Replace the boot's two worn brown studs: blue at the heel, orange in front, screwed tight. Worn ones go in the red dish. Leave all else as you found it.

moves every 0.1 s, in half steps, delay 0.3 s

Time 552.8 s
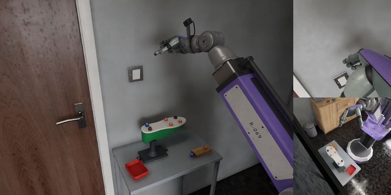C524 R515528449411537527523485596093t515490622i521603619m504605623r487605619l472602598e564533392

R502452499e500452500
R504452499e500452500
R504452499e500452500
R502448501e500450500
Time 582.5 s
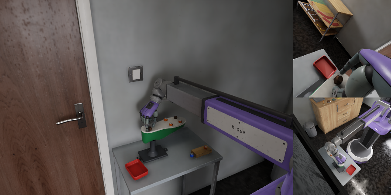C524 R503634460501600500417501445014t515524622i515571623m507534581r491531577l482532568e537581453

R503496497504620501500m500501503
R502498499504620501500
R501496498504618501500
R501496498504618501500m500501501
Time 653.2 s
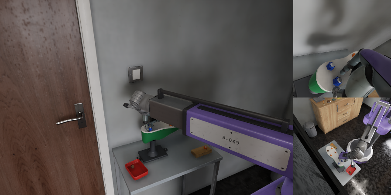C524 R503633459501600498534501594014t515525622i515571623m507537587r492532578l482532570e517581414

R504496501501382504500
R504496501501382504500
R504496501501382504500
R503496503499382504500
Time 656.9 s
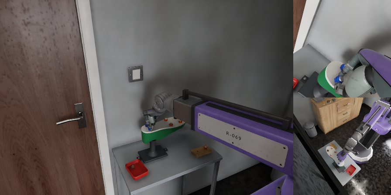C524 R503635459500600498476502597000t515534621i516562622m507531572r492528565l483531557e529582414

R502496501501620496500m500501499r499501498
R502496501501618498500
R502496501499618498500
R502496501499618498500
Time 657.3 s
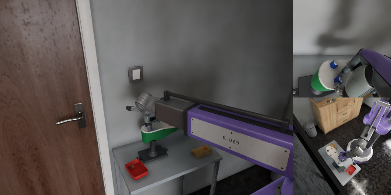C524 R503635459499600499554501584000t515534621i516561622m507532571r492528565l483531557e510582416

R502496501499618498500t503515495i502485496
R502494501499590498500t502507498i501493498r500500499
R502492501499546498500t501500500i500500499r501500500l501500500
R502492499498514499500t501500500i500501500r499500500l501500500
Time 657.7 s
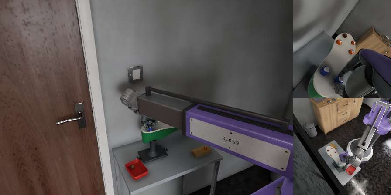C524 R503635459499600500598501518000t514533622i516561622m507533570r492529564l483531557e495582432

Rt501499500r499500500l499500500
Ri500501500l499500500
Rt500499499i500501500
Rt500496499i500504500l501500500
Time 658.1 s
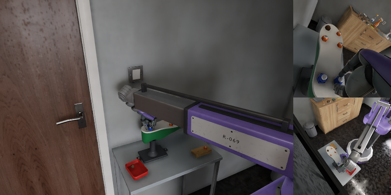C524 R503634459499600500600501498002t514531622i516563622m507533570r492529565l483531556e493582438

Rt500496500
R502498499500492500500t500494501i499505501m500500506r500501506l501500505
R502496499500456500500i499504501m500501506r500501507l500500509
R502496499500418500500t501497500m500502511r500501504l500501510
R502494499500396500500m500501505r500501503l500501506
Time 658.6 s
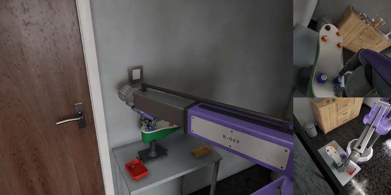C524 R503634459500600500600500498007t514528621i516566622m507533570r491529565l482531556e493582438

R504492499502392501500i500501500m500501503r500501503l500502504
R504492499502392501500m500501503r500501503l500501502
R503494497502392501500r500501503l500501502
R503496497502390501500m499501503r500501503l500500502
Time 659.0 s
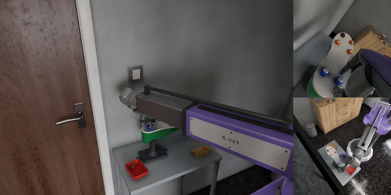C524 R503633460500600498586501551013t515524622i515570623m507534580r492530573l482531565e501581423

R504496499501392502500m499502505r500500502
R504496499501392502500m500501503l500500503
R504498499501392502500m500501502
R504498499501394502500m500500501
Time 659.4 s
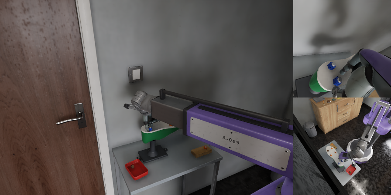C524 R503633459501600499529501596014t515524622i516571623m506535583r492531577l482532568e518581414

R504496501501394504500
R504498501501392504500
R503498503499392504500
R503500503499392502500
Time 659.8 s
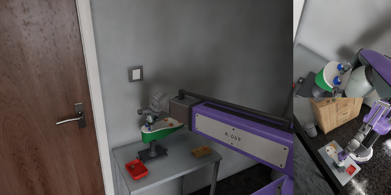C524 R503633459502600499457502590014t515524622i516571623m506536586r492531578l482532570e534581417

R501500502499392504500
R502502501499392504500
R502502501498398501500t500501501i500497500
R502500501498420501500t500504500i500494499
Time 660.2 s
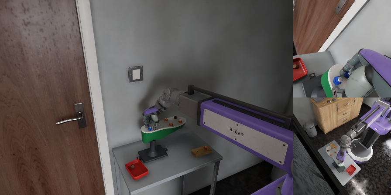C524 R503633459502600501407501536014t515524622i516571623m506536587r492531578l482532570e542581433

R502500501498446501500t500505500
Rt500505500i500496500
Rt500504500i500501500
Rt500504500i500501500
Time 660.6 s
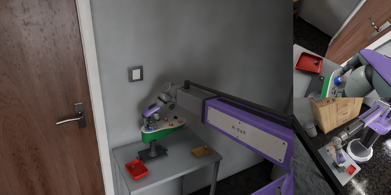C524 R503634459500600501403501475010t515526622i516566623m506536587r492531578l482532570e540582448

Rt500505500i500498500
Rt500505500
Rt499500500i500499500
Ri500501500
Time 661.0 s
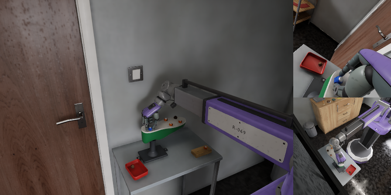C524 R503634459500600501405500468005t515531622i516565623m506536587r492531578l482532570e540582449

R502498499500510500500t500507497i500495499m500500499r500500499l501500500
R502498499500526500500t501514495i501488497m500498496r500499496l501499497
R502498499500556500500t502518493i503484496l502499496
R502498499500590500500t502516494m500498496r500499496
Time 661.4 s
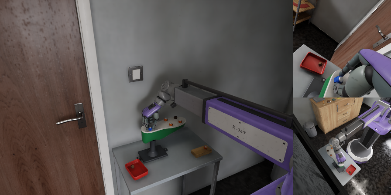C524 R503634459500600501405500469004t515532622i516565623m506536587r492531578l482532570e540582448

R502498499502612501500i502486496m500498496r500499496l502500496
R502498499502618501500m500498496r500499496l501500496
R501498498502618501500t504515495m501499496r500499496l501499496
R501498498502616501500i502485496m501499496r500499496l501499496
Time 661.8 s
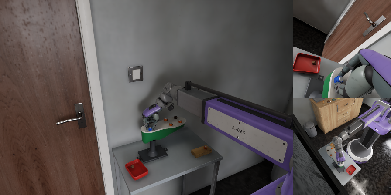C524 R503634459501600499401501515000t514535621i517563622m506534582r492530574l483531566e542582434

R500498500504614499500m500499496r500499496l501500496
R500498500502612499500m500499496r500499496
R500498500502616499500m500499496r500499496
R502498501502618499500m500500496r500500496l500501498
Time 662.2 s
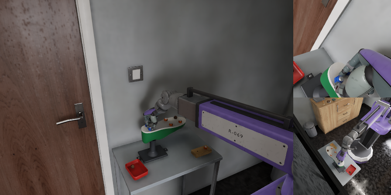C524 R503635459500600498442502582000t515535621i516563622m507532577r492529570l484530561e535582417

R502498501502622499500
R502498501501622496500
R502498501501622496500m500501498r500501497
R501498502499622498500
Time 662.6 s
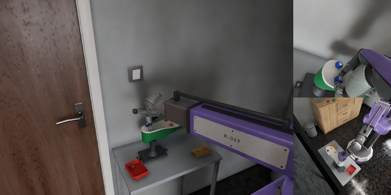C524 R503634459499600499518501598000t515535622i516563622m507532573r492528566l483531557e517582414

R504498501499622498500
R504498501499620498500
R502498501499600498500t501509497i501492498r500500499
R502496501499556498500t500501500i500499500r500500501
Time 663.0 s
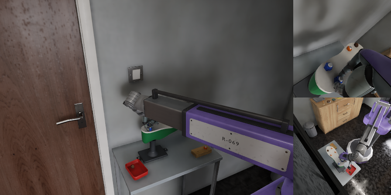C524 R503634459499600500585501552000t515534622i516562622m507533570r492529564l483531556e498582426

R504494499t501500500i500501500r500500501
R504494499498504499500t501499500r500500499
Ri500501500r500500499
Rt501500499i500502500
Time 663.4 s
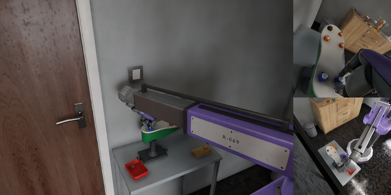C524 R503634460500600501600500499000t514533622i516563622m507533570r493529564l483531556e493582438

Rt501496499i500505500
Rt501491499i500507500m500500503r499501504l500500506
Rt500492500m500500508r499501506l500500509
R502498499500498500500t500496500i499504500m499502512l500499508
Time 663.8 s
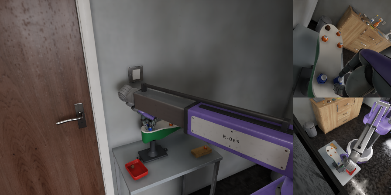C524 R503634460500600500600500498002t515531622i516564623m507533570r493529564l483531556e493582438

R502498499500466500500i499501500m499502507r500500506l499501505
R502496499500426500500m500501504r500500505l499501505
R503494497500398500500m500501503
R502492499500392500500m500501503r499501503l500501505
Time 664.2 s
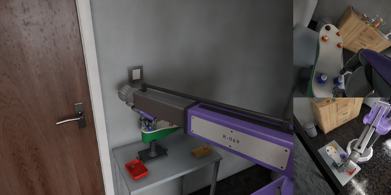C524 R503634460500600500600500500014t515524622i515571623m506534580r492530572l483531564e493582436

R502492499502388501500m500501503
R502494499502388501500m500501503l500501502
R505494497501388502500m500501503
R504496499501390502500
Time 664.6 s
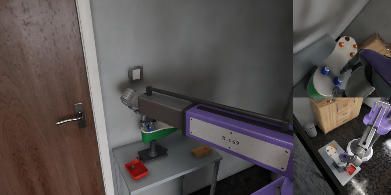C524 R503633460501600498578501563014t515524622i515571623m506535583r491530577l482532569e503581421

R504496499501390502500l501500501
R504498499501390502500
R504498499501390502500
R504500501501390504500
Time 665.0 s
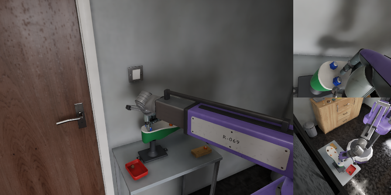C524 R503633459501600499512501599015t515524622i515571623m507536586r491531578l481533570e522580413

R504500501501390504500
R504500501501388504500
R504500501499388502500
R501500502499390504500i500503500
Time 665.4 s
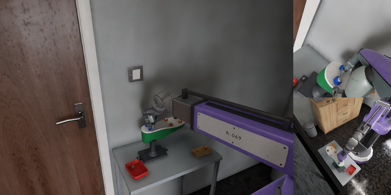C524 R503633459502600499441502581015t515524622i515571623m507536587r491531578l482532570e537581420

R501500502499412504500t500504500i500500501
R502500501499438504500i500499500
R502500499498466501500t500504500i500497500
R502502501t500503501i500494500
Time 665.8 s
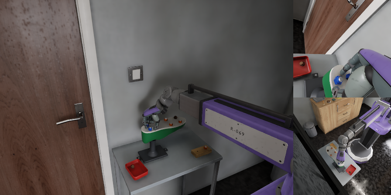C524 R503634459501600501402501518015t515524622i515572623m507536587r491531578l482532570e542582437

Rt500503500i500497500
Rt500503500i500496500
R502498499500502500500t500504500i501495500
R502498499t500504500i501495499
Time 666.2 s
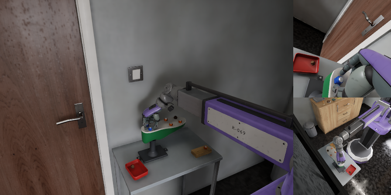C524 R503635459500600501400500497008t515529622i515568623m506536587r491531578l482532570e542582441

Rt500504500i501495499
Rt500502500i500502500
R502498501500506500500t500505498i500497499m500500499l501500500
R502500501500520500500t501511496i501490498m500499496r500499496l501499497
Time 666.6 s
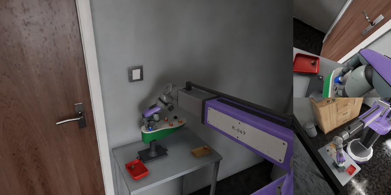C524 R503635459500600501400500498003t515532622i516563622m506536587r491531578l482532570e542582441

R502500499500544500500t501515494i502484497m500498496l502499496
R502498499500572500500m500498496r501499496
R502498499502592501500t502515494m500498496r501499496l502500496
R502498499502600501500t502516494i502485496m500498496r500499496l501499496
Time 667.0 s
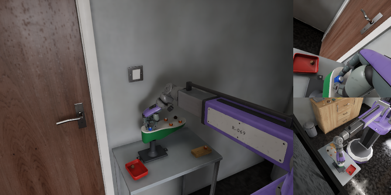C524 R503635460501600500400501507000t515534621i516563622m507535584r491530576l482532568e543582437

R502498499502602501500m500499496r500499496l501499496
R502498499502602501500m500499496r500499496l501499496
R502498499502602499500m500499496r500499496l501500497
R501498498502604499500m500499496r500499496
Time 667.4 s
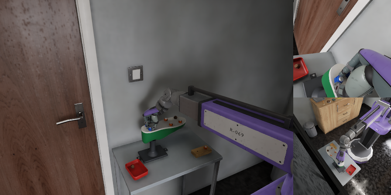C524 R503635459501600499424501565000t515534621i516562622m507533579r492529572l483531563e539582422

R502498501502588499500m500499496r500499496l500500498
R502498501502552499500
Rt503516494m500500497r500500497l500501499
hold
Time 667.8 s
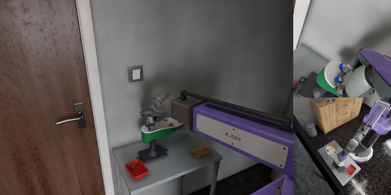C524 R503635459500600499483501599000t514534621i516562622m507532575r492528568l484530559e526582413

hold
Rm500501498r500501498
hold
hold
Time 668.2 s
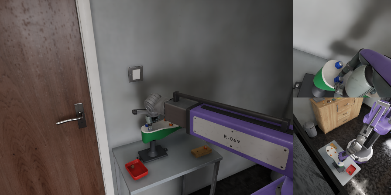C524 R503635459501600500498500600000t515534621i516562622m507532571r492528566l483531557e524582413

R502500501
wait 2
R504502501500502500500t504519492i503481494m500500501r499501498
Rt505529485i505470488
R502504501t506533483i507467486
R502506501500502500500t506534482i507466485
R502506501500514500500m500500499r500500498l501500500
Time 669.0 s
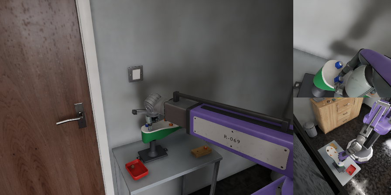C524 R503635459501600500499500600000t515534621i516561622m507533570r492529565l483531557e524582413

R502506501500530500500
R501506502500538500500
R501506502500542500500
R502506501500542500500
